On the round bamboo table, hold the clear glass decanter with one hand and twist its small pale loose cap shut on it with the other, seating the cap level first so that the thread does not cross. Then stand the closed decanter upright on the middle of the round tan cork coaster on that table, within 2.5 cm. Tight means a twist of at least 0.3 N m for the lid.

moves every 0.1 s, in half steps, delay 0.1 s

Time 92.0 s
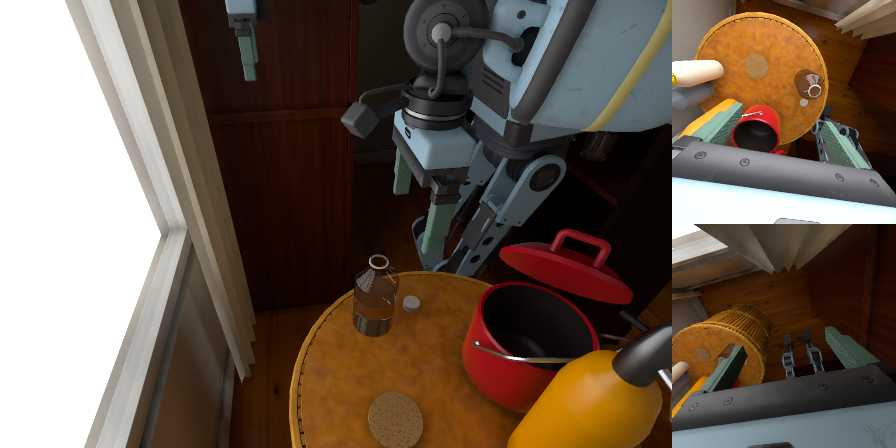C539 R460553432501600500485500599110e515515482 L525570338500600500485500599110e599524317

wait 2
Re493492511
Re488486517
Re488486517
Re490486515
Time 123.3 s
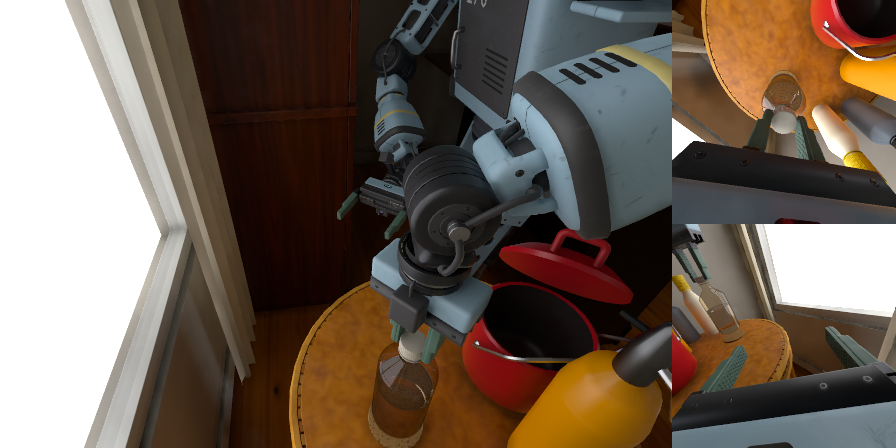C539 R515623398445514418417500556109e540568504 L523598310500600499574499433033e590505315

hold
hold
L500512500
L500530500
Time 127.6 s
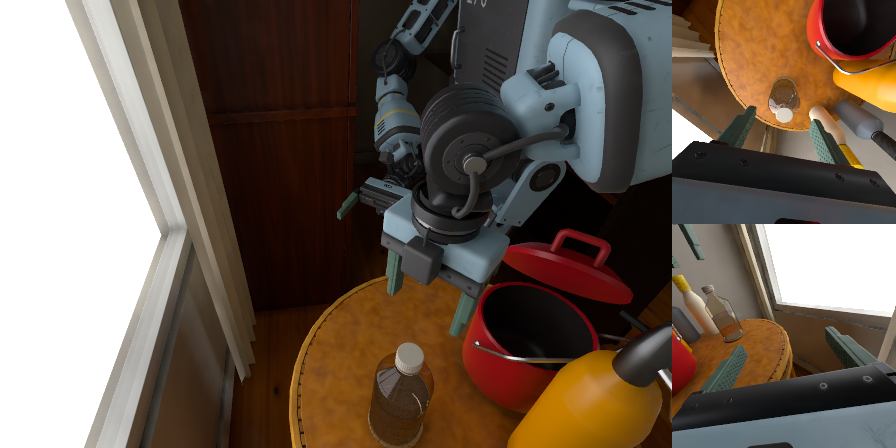C539 R515623398445514418417500556109e540568504 L526587315500600499574500433075e598503314

hold
hold
hold
hold
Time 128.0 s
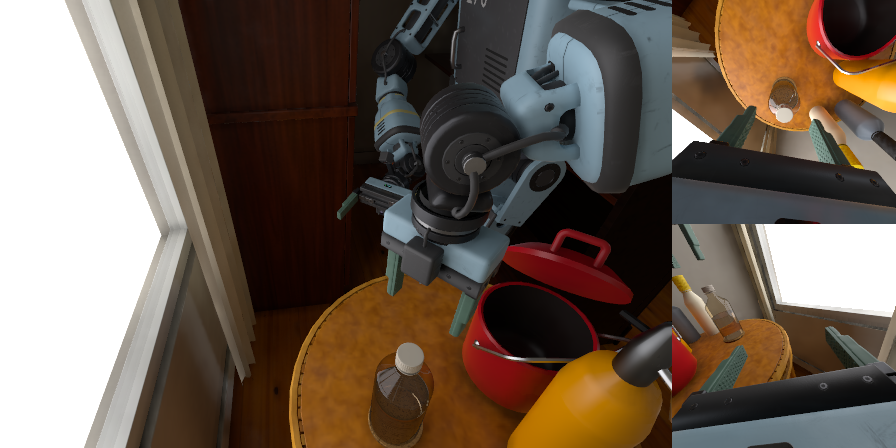C539 R515623398445514418417500556109e540568504 L526587315500600499574500433075e598503314

hold
hold
hold
hold
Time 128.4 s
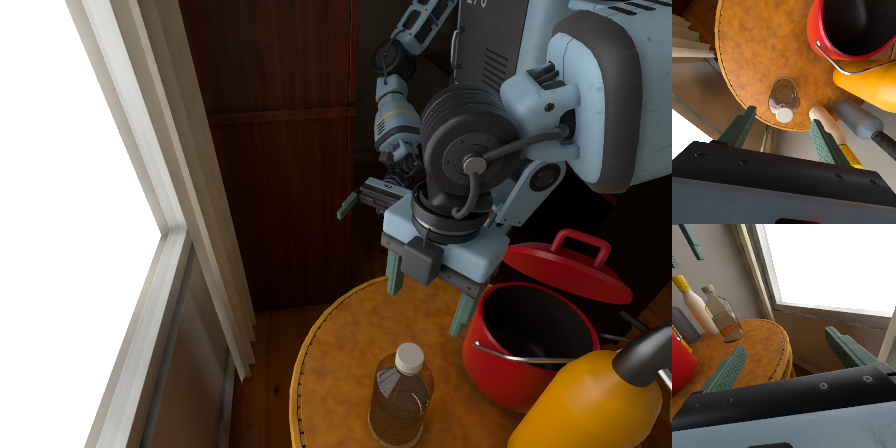C539 R515623398445514418417500556109e540568504 L526587315500600499574500433075e598503314

done
